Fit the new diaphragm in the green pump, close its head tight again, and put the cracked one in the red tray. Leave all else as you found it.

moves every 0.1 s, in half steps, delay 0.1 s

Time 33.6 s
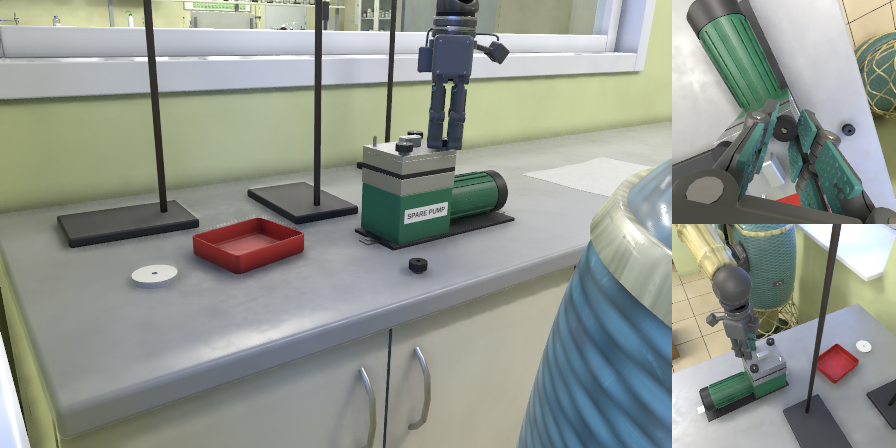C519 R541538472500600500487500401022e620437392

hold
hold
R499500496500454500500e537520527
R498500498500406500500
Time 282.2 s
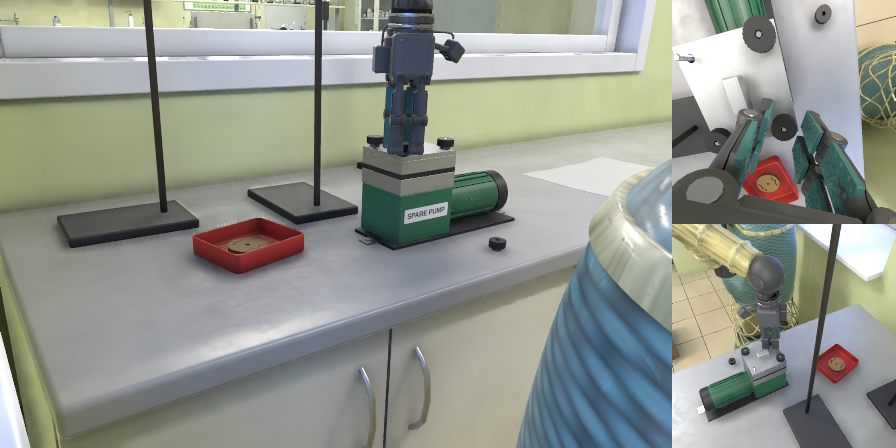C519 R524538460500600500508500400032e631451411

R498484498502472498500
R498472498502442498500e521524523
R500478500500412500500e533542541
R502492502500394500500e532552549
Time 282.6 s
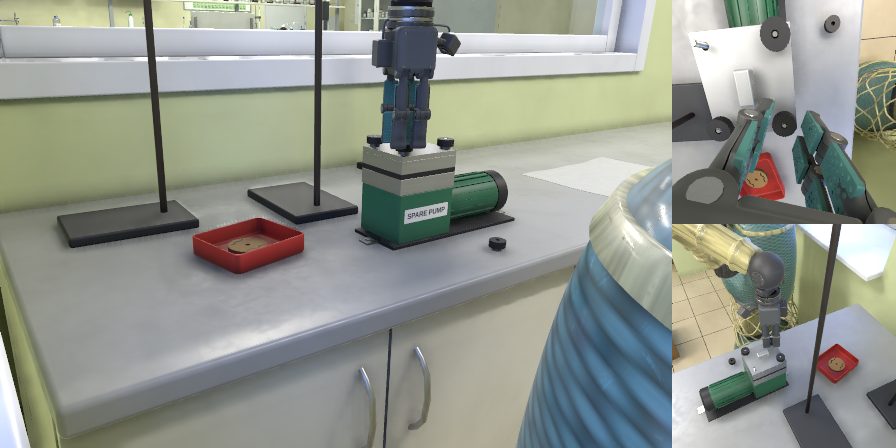C519 R524535460500600501529500404032e633453413

R500500502500386500500e527556550
R498500498500388500500e524554548
R500500498500388500500
R500500500502390498500e515546538
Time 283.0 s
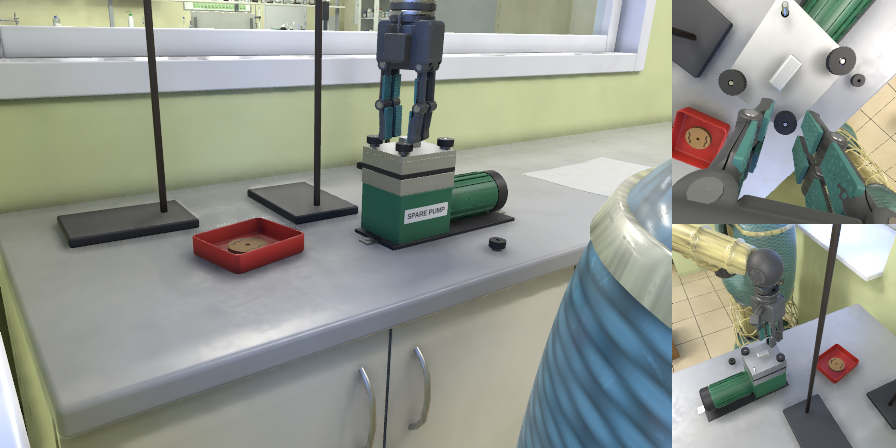C519 R524534460500600500590500456032e639464423

R498500500502390498500
R498500500500390500500e509546534
R500500500500388500500
R500500500500390498500e508542529
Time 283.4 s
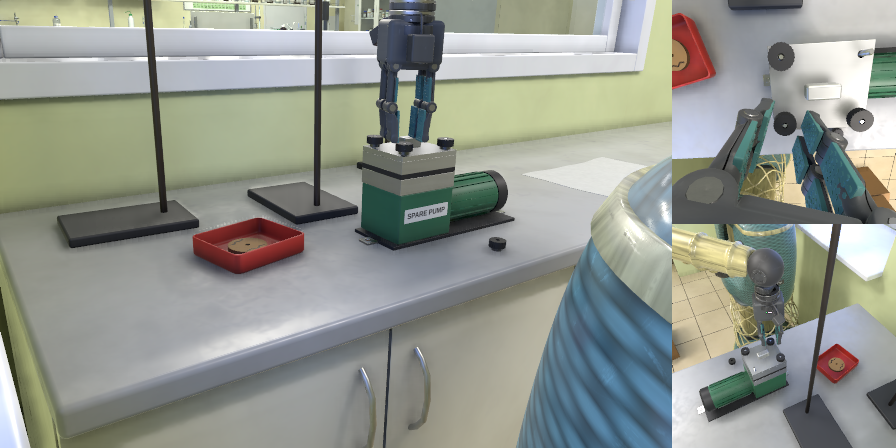C519 R524534460500600500593500536032e642474431

R500500498502392498500
R498500498502392500500e505536523
R500500498500392500500
R500500500500396498500e501534522
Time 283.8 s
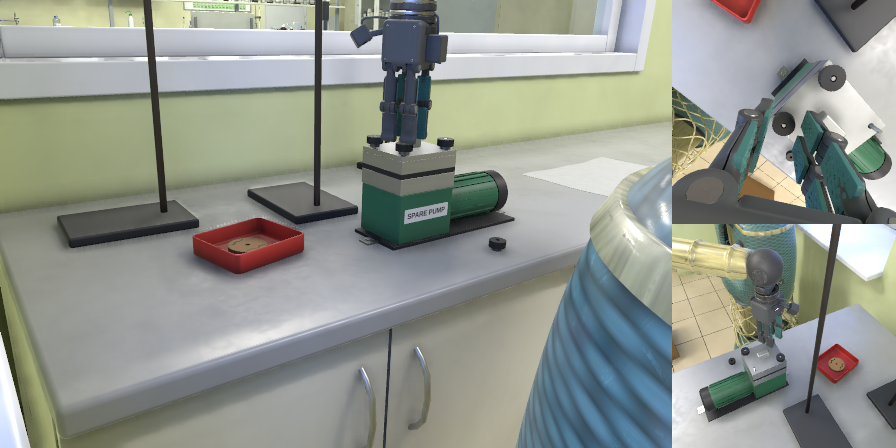C519 R524534460500600500536500593032e643482436

R498500500502396498500
R500500500502396498500e501530518
R500498498500394500500
R500500500500394500500e500530516
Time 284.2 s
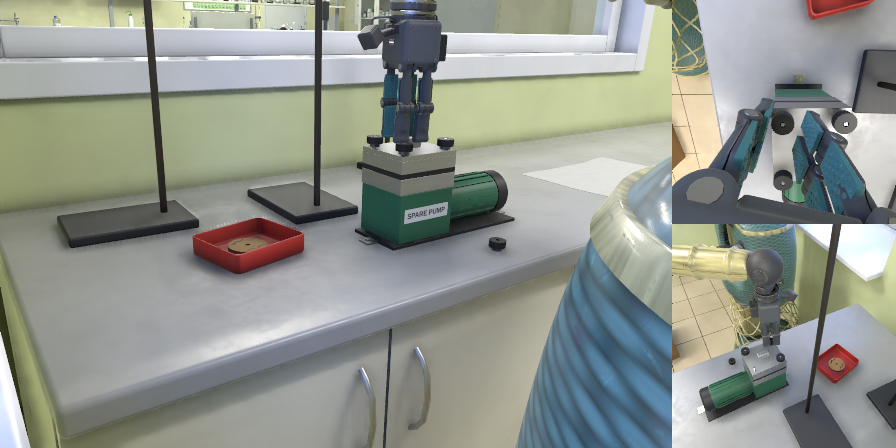C519 R524534460500600501459500591032e644489441

R500500500502394498500
R500500500502396498500e498528516
R498498498500396498500
R498508500500402498500
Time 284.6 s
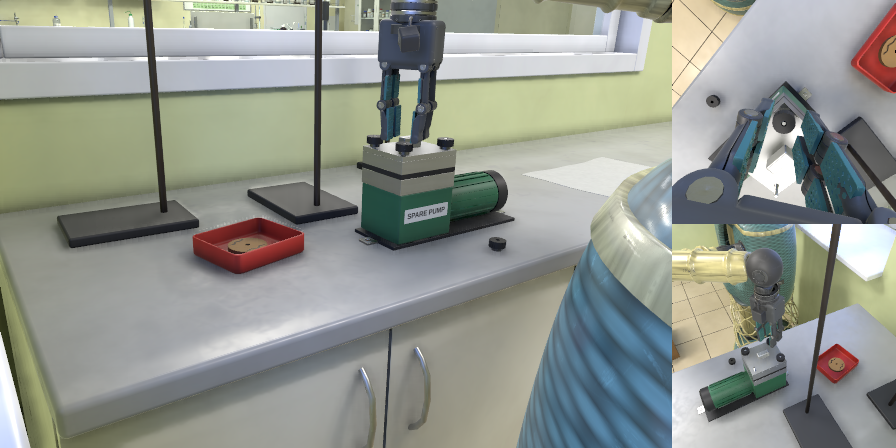C519 R524534460500600500406500534032e643495444

R500522498500414500500e502532514
R500526498500440500468
R500516500500472500500
hold
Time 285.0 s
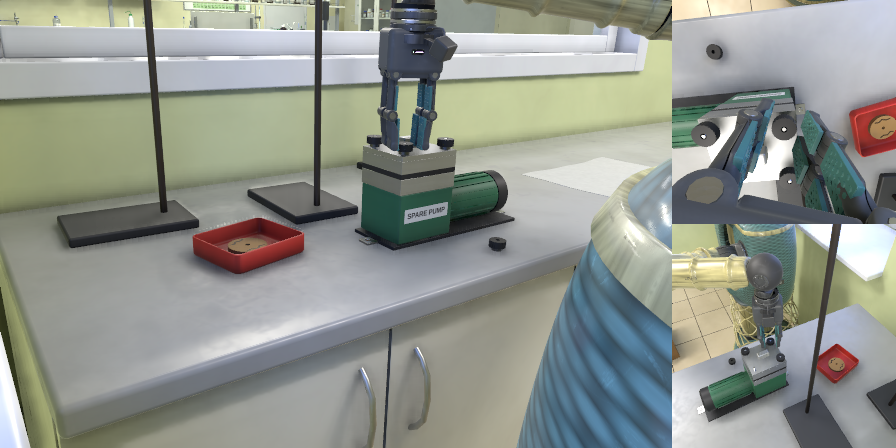C519 R525537460500600500404500474030e643501447

hold
R500498498500524500500
R500498498500564500500
R500498498500594500500e501480490
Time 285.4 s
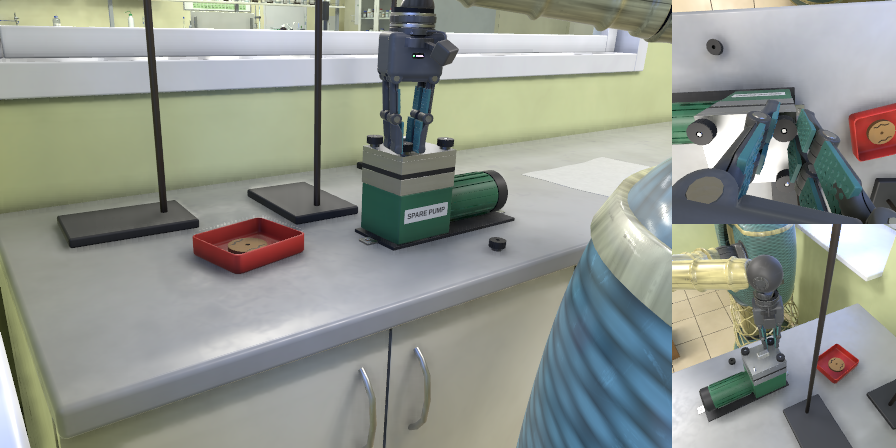C519 R524538460500600500403500477021e643500447

R500498498500604502500
R498498500498604502500
R498498500498606502500e500476488
R498498500500608502500
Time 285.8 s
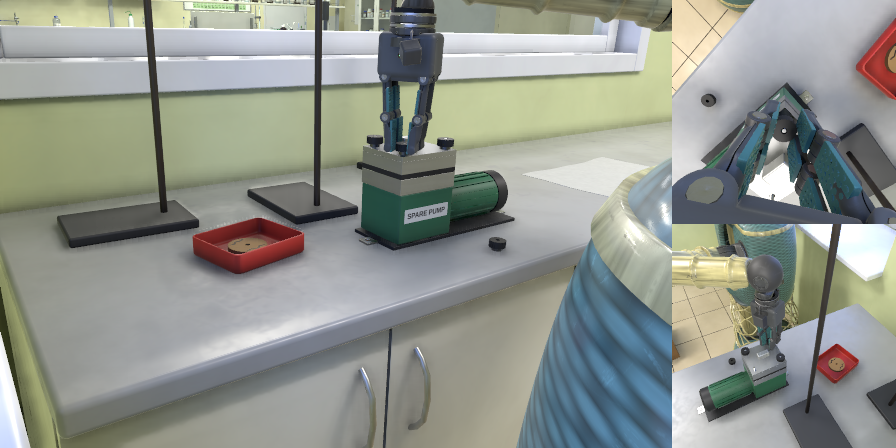C519 R525538460500600500412500548021e644495444

R498498500500608502500e500476486
R498498500500608502500
R498500500500608502500e498472484
R498500500500610502500
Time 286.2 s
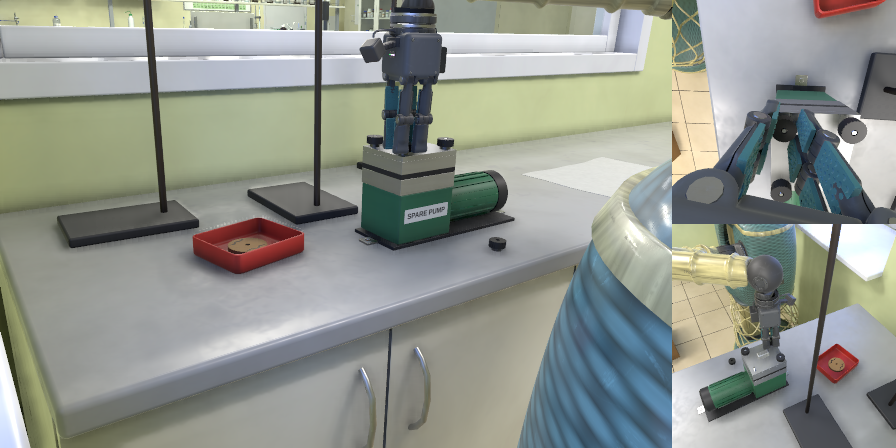C519 R525538460500600500474500597021e644490441

R496500499498610502500e497468481
R496500499498608502500
R496500499498608502500e495468479
R496500499498608500500
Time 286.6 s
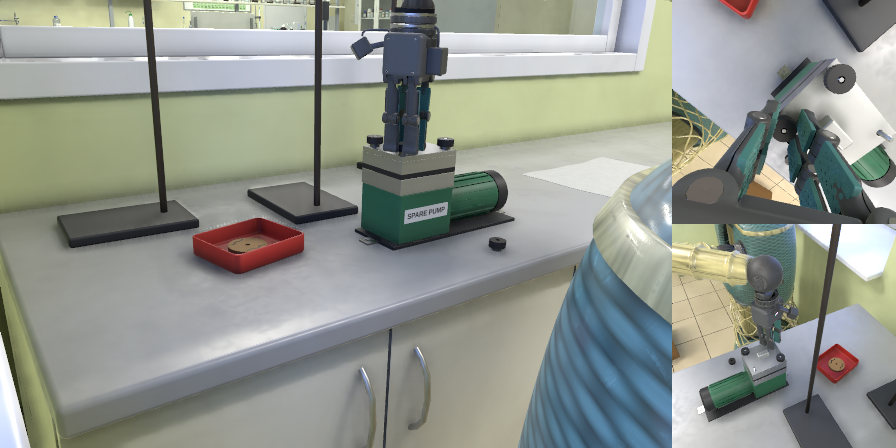C519 R525538460500600500553500585021e643482436

R496500499498608502500e493466477
R496500499500610502500
R496500499500608502500e492462473
R496500499500610502500
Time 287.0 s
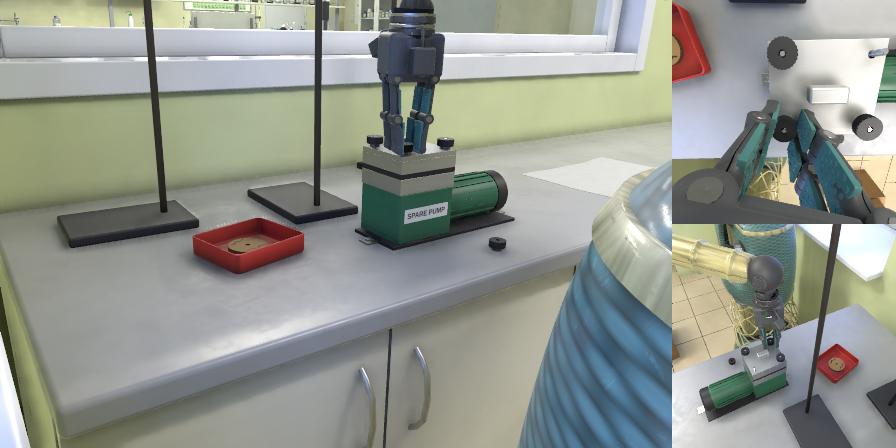C519 R525538460501600500598499520021e642474431

R496500499500612502500e486456468
R496500499500614502500
R496500499500612502500e479452459
R496500499500614502500
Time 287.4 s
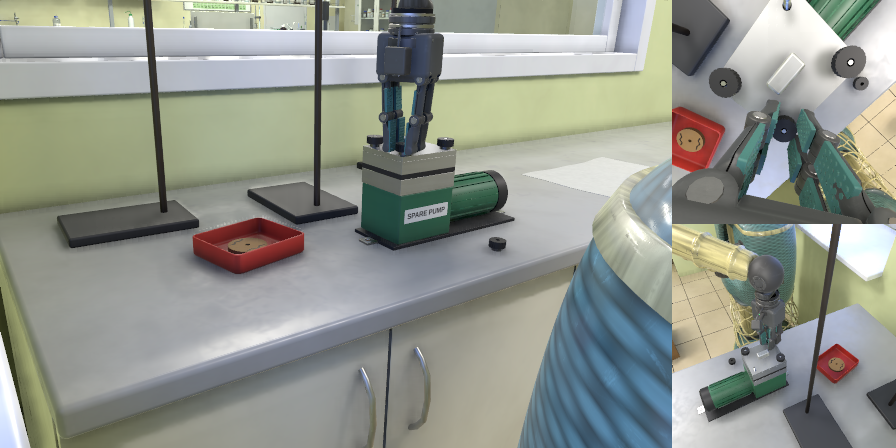C519 R525538460501600500580500441021e638464424

R496500499500618502500e471444449
R498500500500602500500
R498500500500572500500e476466466
R498500500500550500500
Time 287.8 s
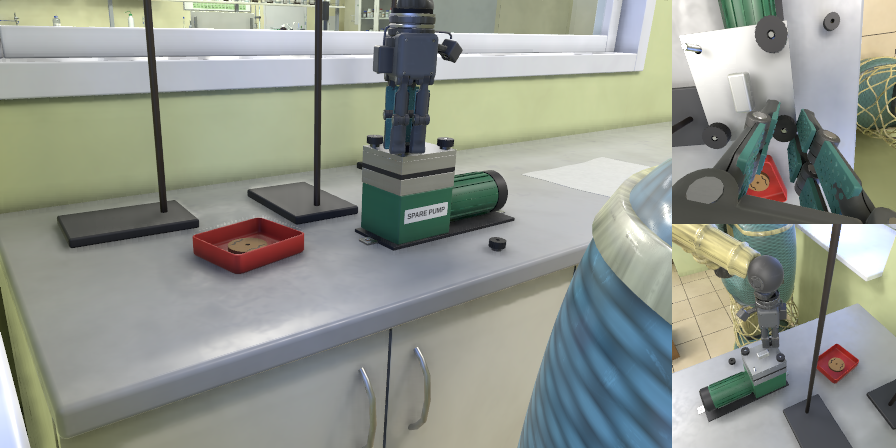C519 R524538460500600500512500401021e632453414

R498500500500542500500
R498500498500540500500e483480479
R496502497500540500500e472470466
R496502497500534500500e455456447
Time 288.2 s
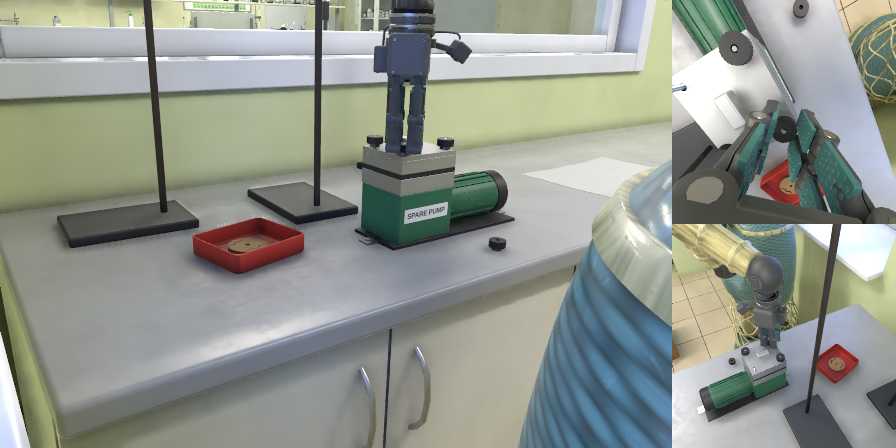C519 R525538460500600500480500402021e629449409

R496500497500520500500
hold
R498500500500504500500
hold
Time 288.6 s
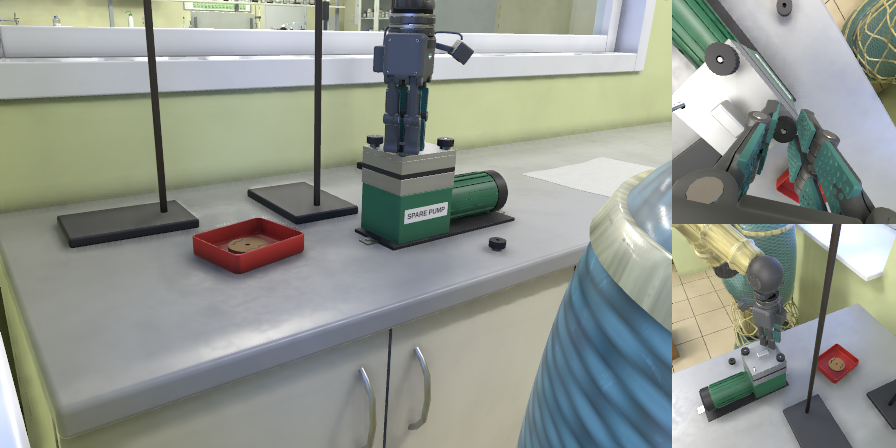C519 R524538460500600500466500406021e624443402

R496500499500502500511
hold
hold
R500500498
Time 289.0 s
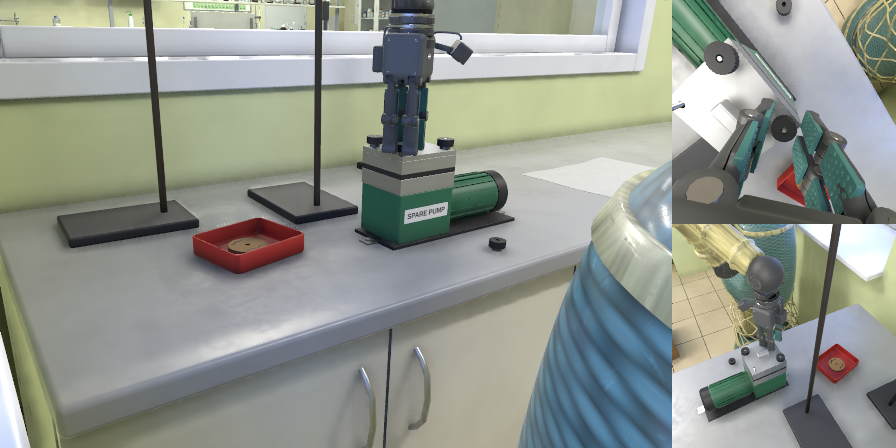C519 R524538460500600500465500406032e623443402

R502494498e494490487
R500476500e489482476
R502458498500484500500e508492485
R516454498502444500500e549516513
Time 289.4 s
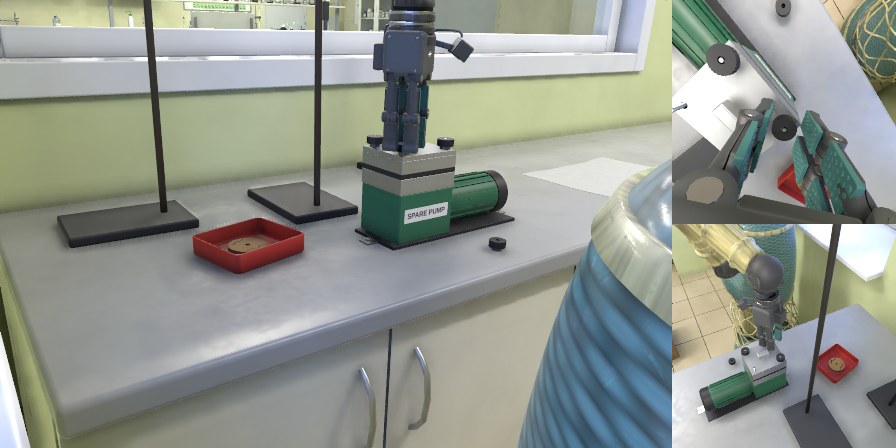C519 R524536460500600500465500407032e622441400

R538464499502412500500e584540536
R567480499500398500500e607558541
R583490495500394500506e622570539
R592496493500394498500e624578535
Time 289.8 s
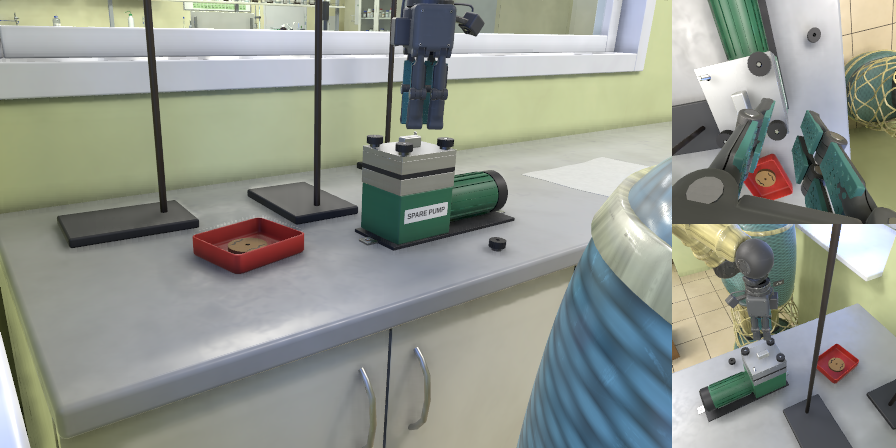C519 R532528460500600500520500402032e638448405

R594500493500394498500e619586531
R592506495500394498500e611592528
R581520495500392498500e599596528
R561550494500394498500e572596534
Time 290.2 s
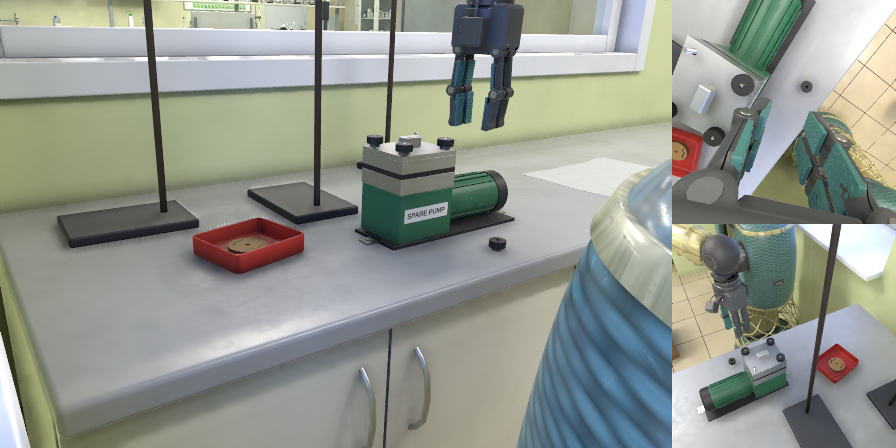C519 R553528458499600501584501446038e664467412

R537578497500394498500e551592539
R518592499500396498500e530584543
R508596497500404498500e522584545
R503598496500428498500e516588547
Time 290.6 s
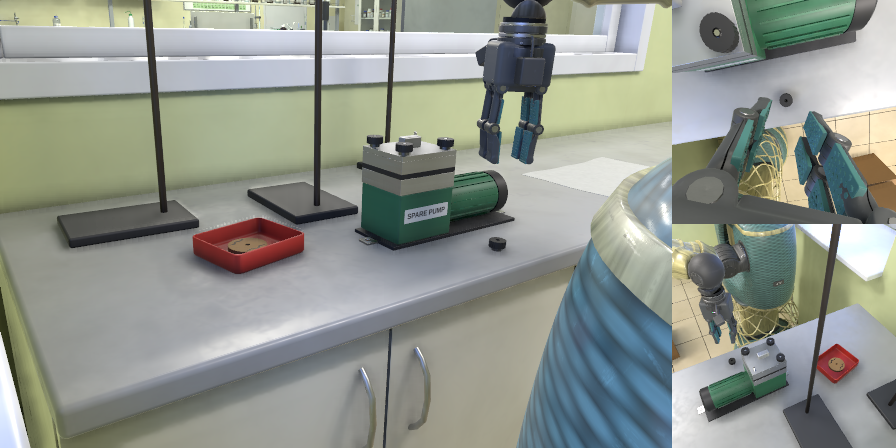C519 R562543458499600500597501523038e677487420

R500594498500456498500e509570536
R498580498500480500500
R496552497
R498524498
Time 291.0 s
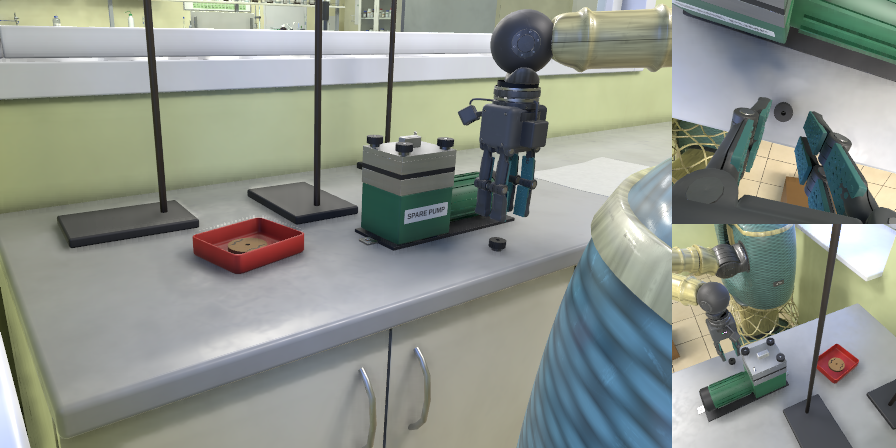C519 R563563458500600500582500557038e679502427

hold
hold
hold
hold
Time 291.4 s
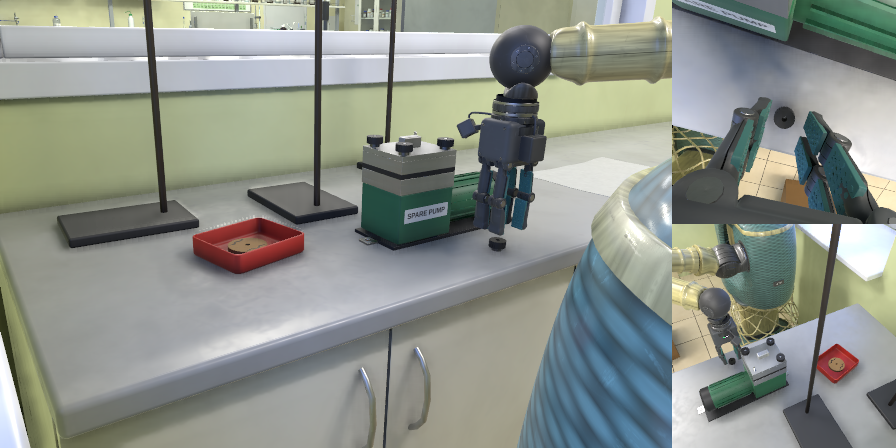C519 R563566458500600500582500557038e680503427

R500520500
R500540500
R500540500
R498524498500500500462
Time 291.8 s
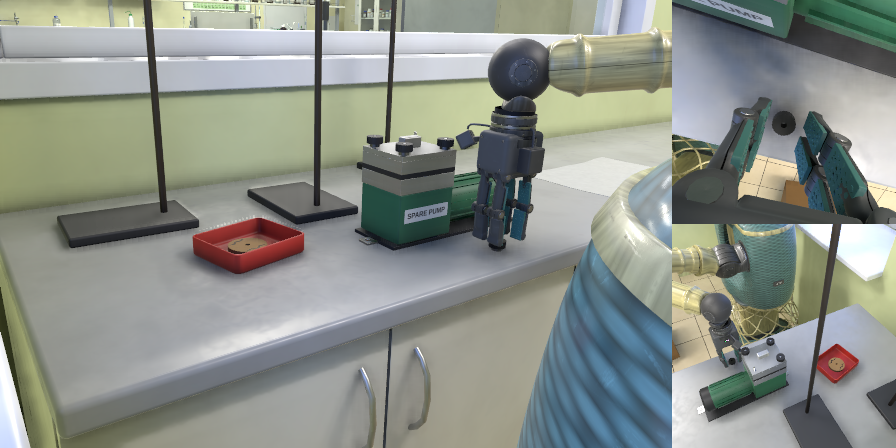C519 R563572458500600500582500557038e679504428

R498510498
hold
hold
hold
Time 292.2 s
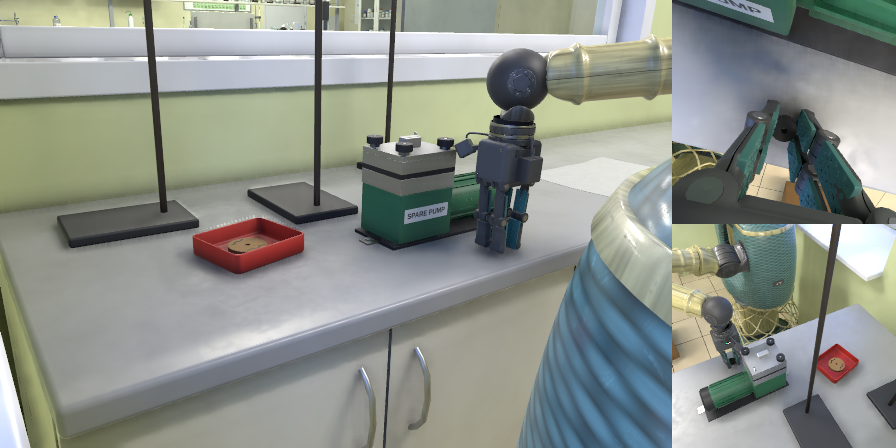C519 R563574458500600500582500557021e679504429

hold
R500474500e505500497
R500444500502494500500e505492493
R500420498502470500500e501484490
R498408498500442498500e499482492
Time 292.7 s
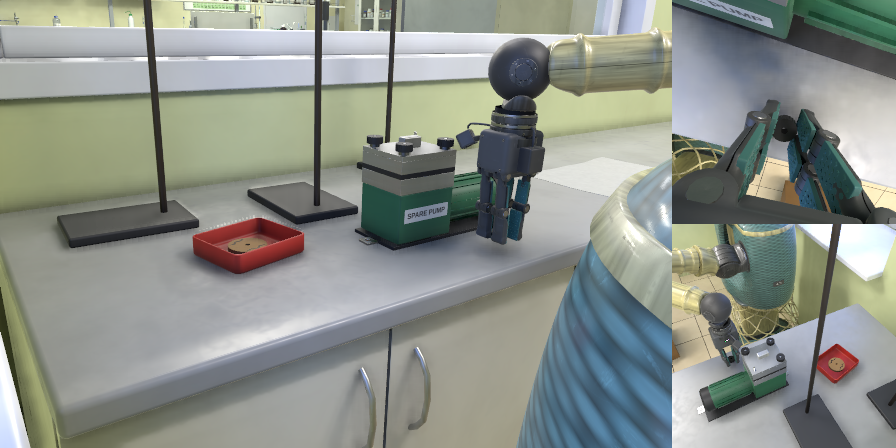C519 R563568458500600500581500558021e680504428

R498410500500418498500e497486495
R500418502500406498500e494488499
R497422504500402498500e492488501
R495422503502400498500e488486502
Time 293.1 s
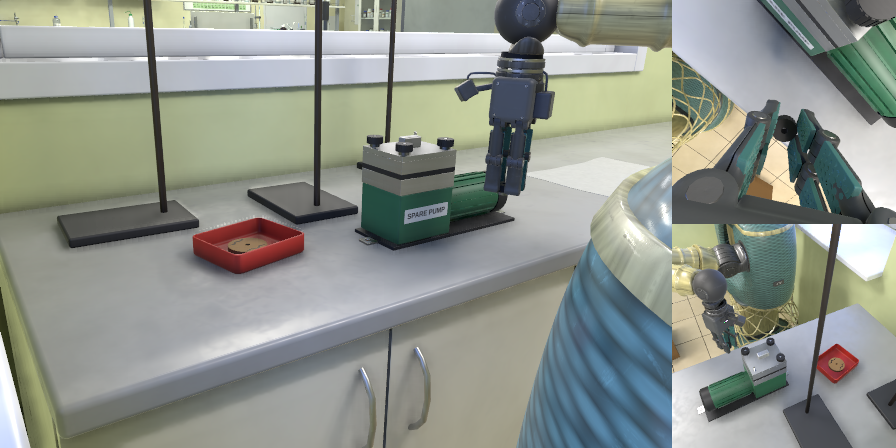C519 R563549458500600500538500592021e679501427

R489424509502400498500e481482505
R482428516500402498500e470478510
R468444526500400498500e459478517
R454468540500402500500e452482524
